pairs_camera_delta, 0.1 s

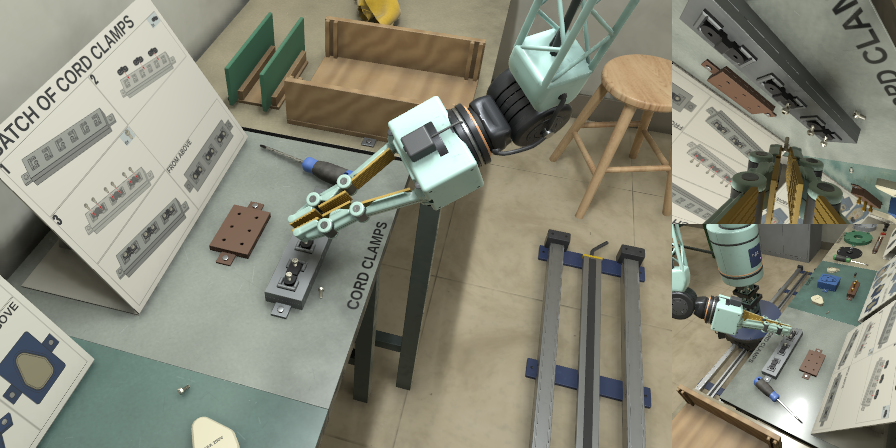R -39 -1 888, -87 47 17, 37 83 -41, 7. Camera 726, 0 -70 -71

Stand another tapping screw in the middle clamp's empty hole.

position x=+10 y=-16 z=+27 rotation rx=-12.5 ry=-1.5 rz=+8.0 grip=-7
